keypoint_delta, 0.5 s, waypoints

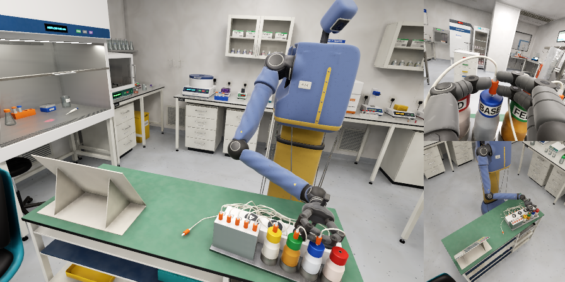R 378 544 547, -37 -2 -93, -92 -11 37, 6, tips 0 -16 158, 15 12 159, -15 14 159. Base. Camera 718, 2 38 92, 100 -6 0

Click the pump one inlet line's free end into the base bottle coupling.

R502513500494501502506501497t500514491i500487493m500487493 B500500500
